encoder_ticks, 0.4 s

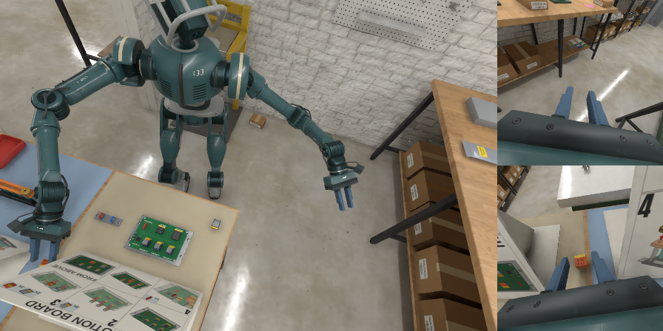R joints 90 35 -105 58 -118 39 49, 751 -318 49, 75 -10 -66, -12 -99 2, 42. L joints 13 61 17 88 -135 61 13, 527 642 121, 77 33 -55, 40 -92 1, 27. Torso joints 356. Base. Camera 903 196 888, -55 9 -83, -3 99 13
3077,2441,851,2703,702,2491,2608,42,2196,2737,2242,3047,509,2738,2195,27,356,0,0,2048

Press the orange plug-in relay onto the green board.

3047,2410,854,2645,705,2464,2598,42,2196,2737,2242,3047,509,2737,2195,27,356,0,0,2048
